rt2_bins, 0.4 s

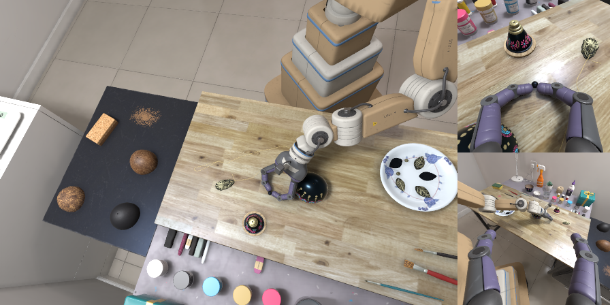R 297 68 361, 24 82 -52, 96 -27 2, 126, tips 0 -74 146, 0 74 147. L 552 420 3, 72 19 -67, 25 -97 0, 5, tips 0 13 130, 0 -9 131. Camera 619 589 839, -2 -38 -92, -87 47 -17

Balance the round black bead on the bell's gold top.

0 128 128 128 128 128 128 0 128 128 128 128 128 128 128 128 133 128 128 128 254 128 128 128 128 128 128
